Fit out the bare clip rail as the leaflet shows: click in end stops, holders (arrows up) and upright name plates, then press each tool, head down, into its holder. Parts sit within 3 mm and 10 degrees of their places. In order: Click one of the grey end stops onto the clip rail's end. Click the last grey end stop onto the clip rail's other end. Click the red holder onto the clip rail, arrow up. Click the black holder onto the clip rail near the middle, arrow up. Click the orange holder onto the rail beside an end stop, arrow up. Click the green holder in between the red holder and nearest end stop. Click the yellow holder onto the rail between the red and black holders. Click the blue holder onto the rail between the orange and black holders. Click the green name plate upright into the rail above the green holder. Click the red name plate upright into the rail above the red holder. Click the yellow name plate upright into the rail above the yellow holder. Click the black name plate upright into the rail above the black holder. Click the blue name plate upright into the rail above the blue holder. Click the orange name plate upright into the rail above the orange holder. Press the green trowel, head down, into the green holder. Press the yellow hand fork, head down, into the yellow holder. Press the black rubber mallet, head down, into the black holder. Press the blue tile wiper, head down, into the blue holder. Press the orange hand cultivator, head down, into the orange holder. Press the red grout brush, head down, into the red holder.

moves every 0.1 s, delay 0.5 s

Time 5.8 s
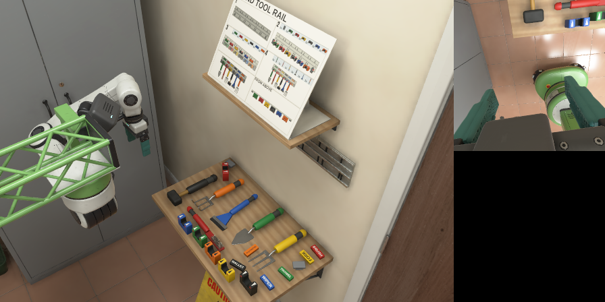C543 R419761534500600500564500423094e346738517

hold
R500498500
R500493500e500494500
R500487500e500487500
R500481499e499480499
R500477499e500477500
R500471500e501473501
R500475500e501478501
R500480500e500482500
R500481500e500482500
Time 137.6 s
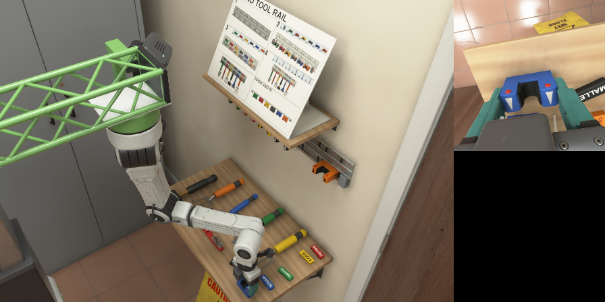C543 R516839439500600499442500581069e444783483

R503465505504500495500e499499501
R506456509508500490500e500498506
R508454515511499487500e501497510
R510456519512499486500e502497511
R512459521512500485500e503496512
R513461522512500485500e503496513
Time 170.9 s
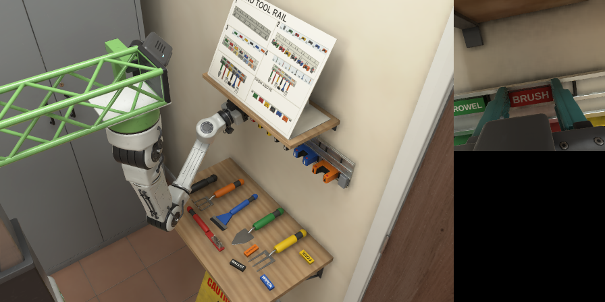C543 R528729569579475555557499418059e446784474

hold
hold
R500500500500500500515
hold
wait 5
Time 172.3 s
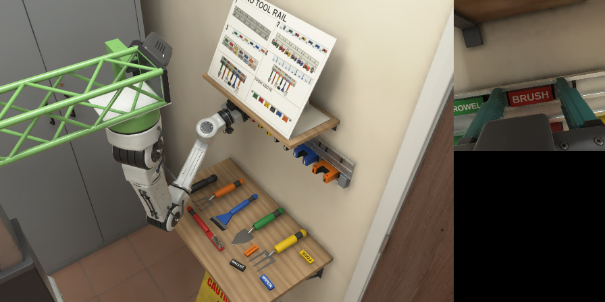C543 R528729569579474555557499418074e446784474

R500525461512496523500
R512530463513497526500
R517531465514499527500
R518530467514500527500
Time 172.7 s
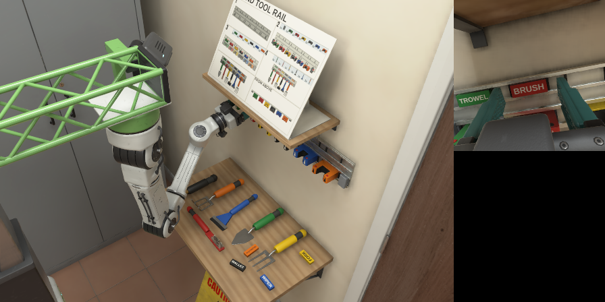C543 R520731560580479556558507419074e442786463

R518530469514501527500
R518529471514502526500
R518529471513504526500
R518528472513505527500
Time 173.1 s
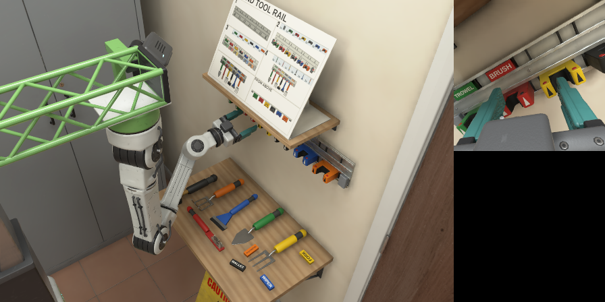C543 R521741546582494557555538426074e438785452

R518528472513506527500
R518528473513507526500e501500498
R518528474512508526500e502500501
R518528474512510526500e503501506
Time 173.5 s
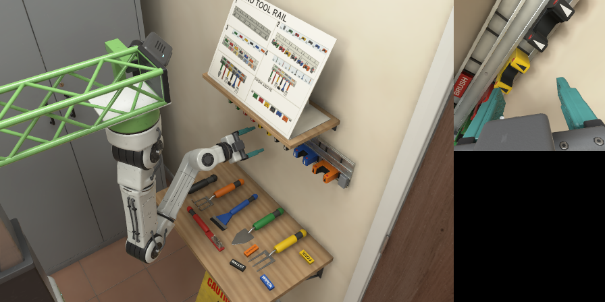C543 R529753533581513557533570437074e434784444

R518527474512511525500
R518528474511512525500
R518528475510513525500
R518528475510515524500
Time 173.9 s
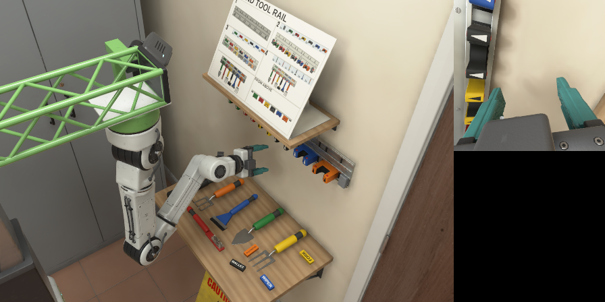C543 R536765521578532554497587452074e433784442

R518527475510516523500
R518528475509516523500
R518528475508517523500
R519528475507519523500
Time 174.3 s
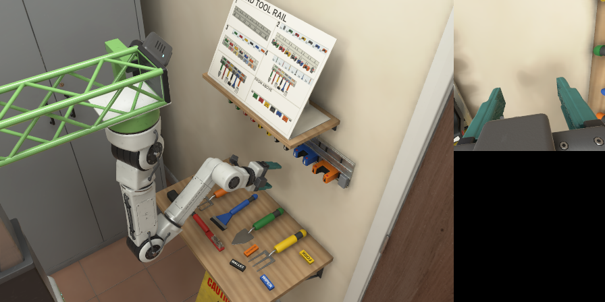C543 R544777511571550550459587471074e435784445

R519529475507520522500
R519530475506520521500
R518530475505521520500
R519530475504522520500
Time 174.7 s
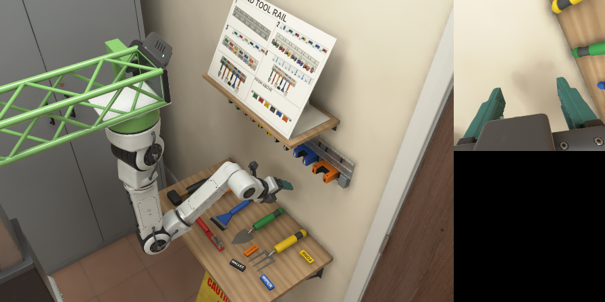C543 R552790499560568542425567500074e442786455

R519531475504523519500
R520532475503524518500
R520534476501524518500
R520537478500524517500
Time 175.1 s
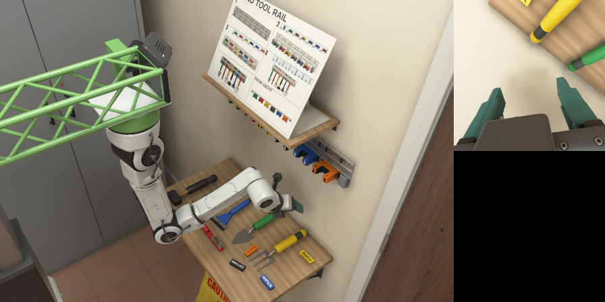C543 R560803488548581534413540530074e452785465

R520540480500525516500
R516536485499521513500
R511527493498514508500
R505516498498507504500
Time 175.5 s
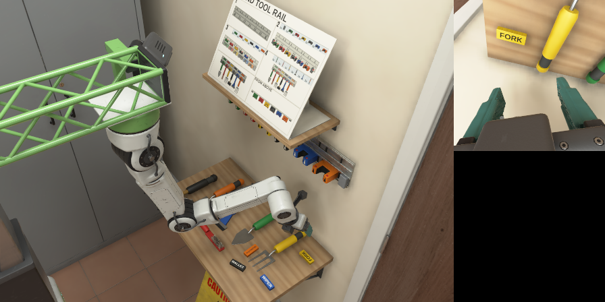C543 R567815479536590526419517557074e462782472

R501507500499503501500
hold
hold
R500500500
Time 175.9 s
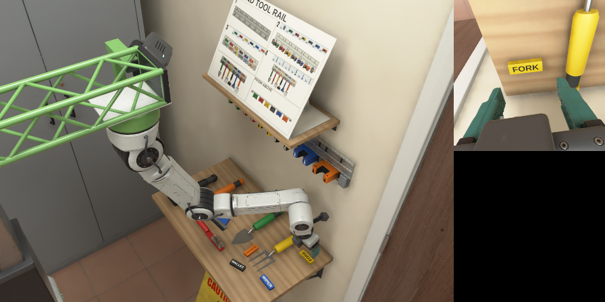C543 R574831472523596517439500579074e477776478

R501507500
R501514500
R502518501
R503519503
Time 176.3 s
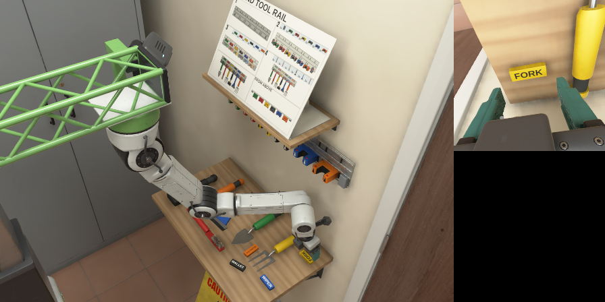C543 R575834471521597515443500582074e480774479

R503515503
R502509502
R501504500
hold
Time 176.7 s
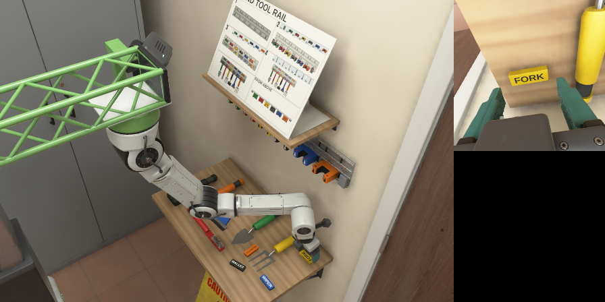C543 R575838472521597515443500582074e480774479

hold
hold
R500500500500500500460
R500500500500500500460
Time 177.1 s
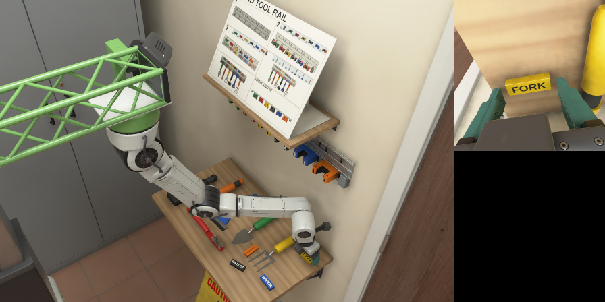C543 R577843473522597515443500582074e482773479

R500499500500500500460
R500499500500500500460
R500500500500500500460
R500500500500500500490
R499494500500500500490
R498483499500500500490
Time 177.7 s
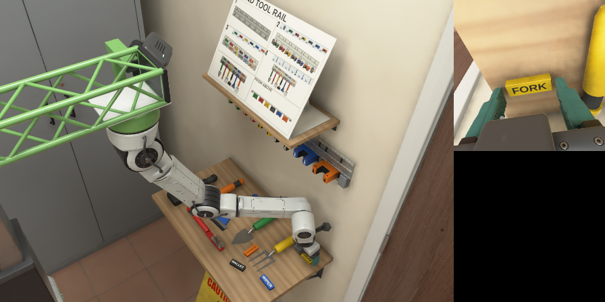C543 R577844472522597515443500582066e482773479

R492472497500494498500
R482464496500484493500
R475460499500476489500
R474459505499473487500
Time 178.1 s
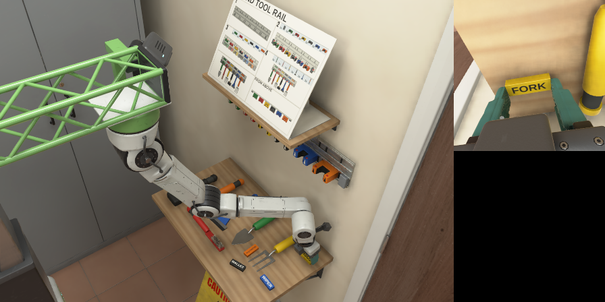C543 R577843472522597515443500582059e482773479

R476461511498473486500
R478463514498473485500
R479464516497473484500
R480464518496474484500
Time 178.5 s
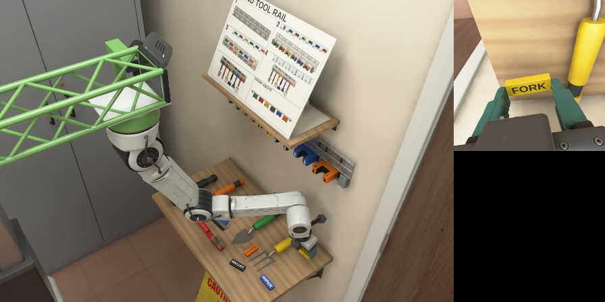C543 R572831471526595517432505573060e476776478

R481465520495475483500
R482466519494475483500
R483467520494476482500
R484468521493477482500
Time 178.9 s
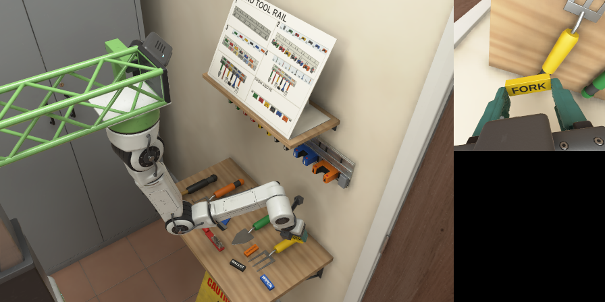C543 R562815476537589526412524542059e460783470

R484468522493477481500
R484468522492478481500
R485469521491479480500
R486469522490480479500
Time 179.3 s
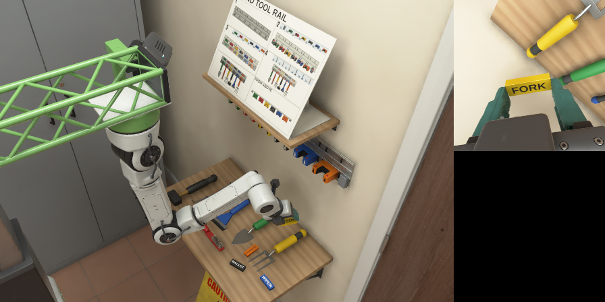C543 R553798485548580535414551502059e447785460

R486469523490481479500
R486469523490481479500
R487469523489482478500
R487469524488483478500
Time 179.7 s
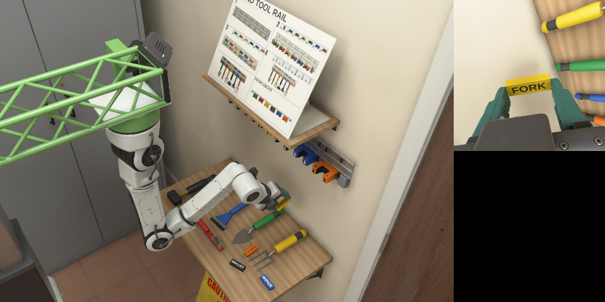C543 R548787493556572541432568473059e442786456

R487468525488484477500
R487468526488485477500
R488468526487486477500
R489468528487487476500
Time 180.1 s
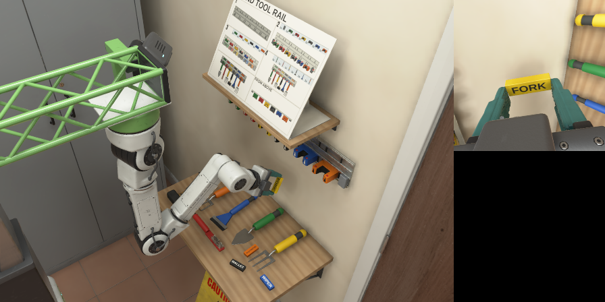C543 R542774503564560548467578446059e438785452

R490468529486488476500
R490467530486489476500
R491466531486490475500
R494466533486491475500
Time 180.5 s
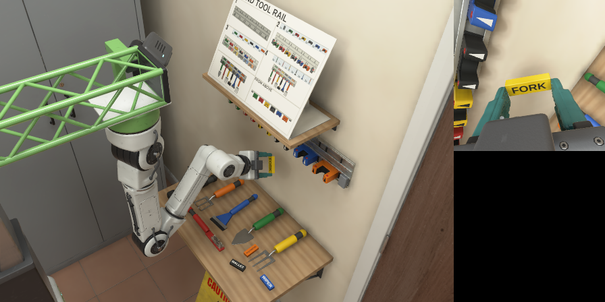C543 R537760514570548553506570429059e438785451

R499468536485492475500
R506470539485493475500
R511477534488494479500
R515488524492497486500
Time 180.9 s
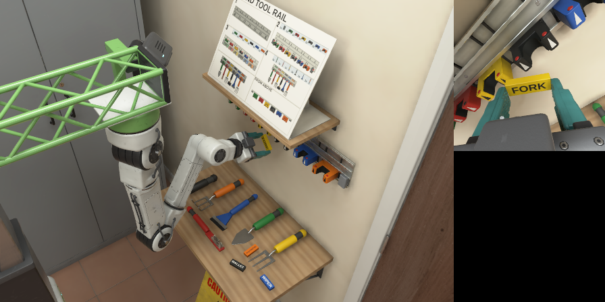C543 R533747526575534556539545420059e441786456

R513496513496499493500
R507499505
hold
hold
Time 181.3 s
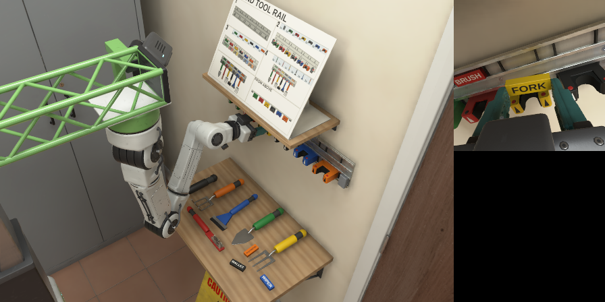C543 R534734541578520559558510419059e445785468

hold
R502501503
R505501506
R507500507501499500500
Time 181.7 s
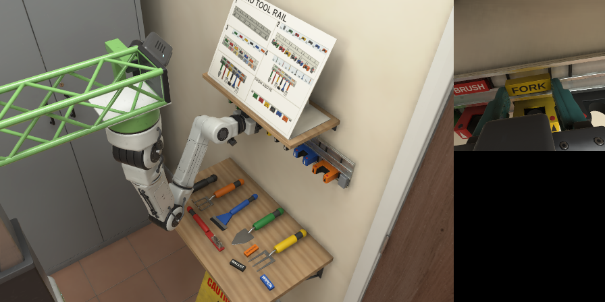C543 R538732546579516559560500420059e448784475

R506500505
R505502501
R504503498499501501500
R502502498497502504500
R502501499495503507500
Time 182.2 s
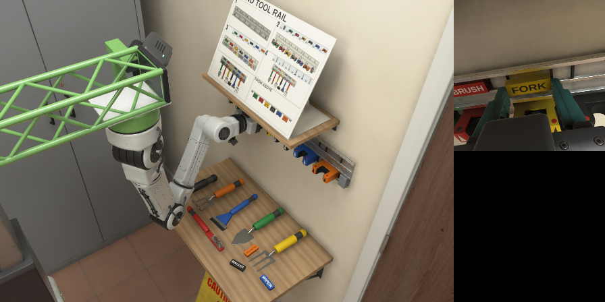C543 R540732548578516560561500421059e449784476

R502500501495503507500e505494523
R502500501496502505500
R501500501498501503500
hold
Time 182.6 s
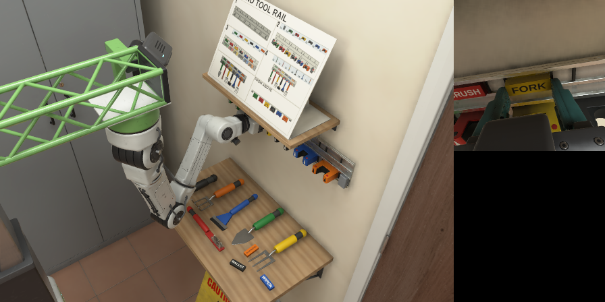C543 R541733548578516560561500420059e449784477

hold
R502500502
R505500504
R506500505
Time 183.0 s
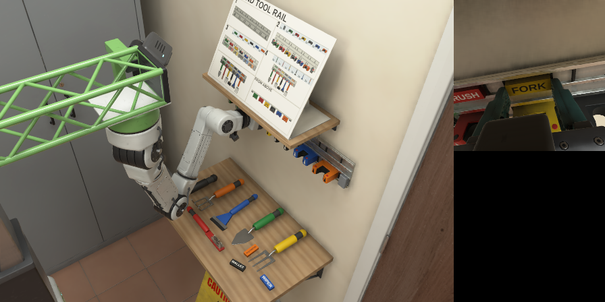C543 R542732549579526556558500419059e451781484

R507500506
R507501505
hold
R504501503
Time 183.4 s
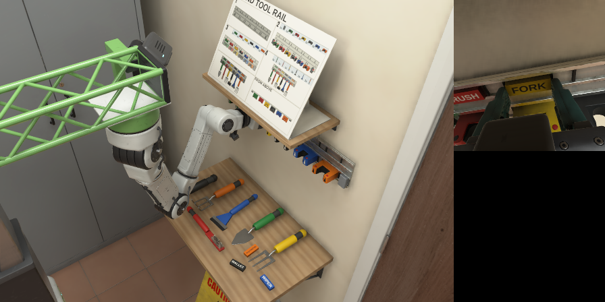C543 R542732549579527556558500418059e452781485

R501501501
hold
R501500501
hold
hold
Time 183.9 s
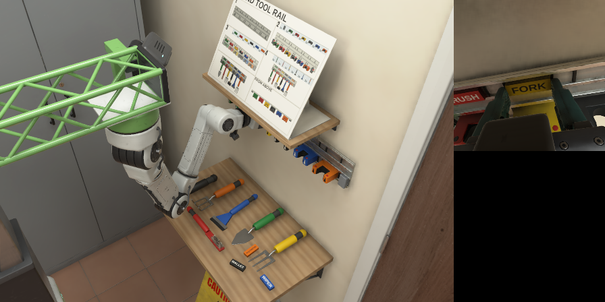C543 R542732549579527556558500418059e452781486

R500500500
hold
hold
hold
R500500500500500500515
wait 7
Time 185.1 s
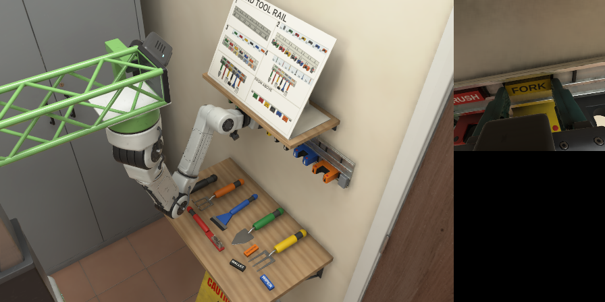C543 R542732549579527556558500418059e452781486

R497501497
R489504490498500502500
R483511480495500504500
R481522471492500506500
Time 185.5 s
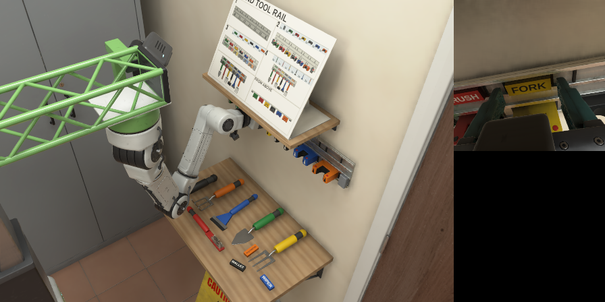C543 R542732549579527556558500418074e452781486

R482533464489499509500
R484538462487499510500
R487540461486499511500
R488542462486498512500
R488542463486498512500
